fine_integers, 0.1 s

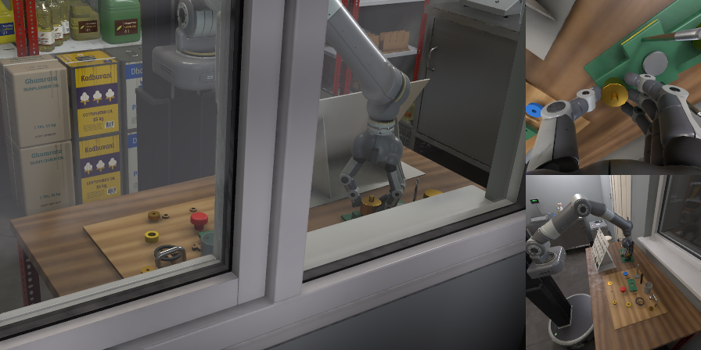R 716 93 894, 0 0 -100, 74 67 0, 41, tips 0 -31 176, 30 27 177, 0 33 178, -30 27 177. Base. Camera 1801 -945 1641, -75 51 -43, 54 84 6
71572,9261,89381,-12781,-28697,-37,4143,0,-3132,17559,3034,2652,17702,0,3341,17821,-3035,2653,17693,0,0,0

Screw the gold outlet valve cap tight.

71704,9428,89392,-18803,-25173,-35,2643,0,-1232,16959,3034,2094,17529,0,1942,17521,-3034,2153,17593,4,0,2
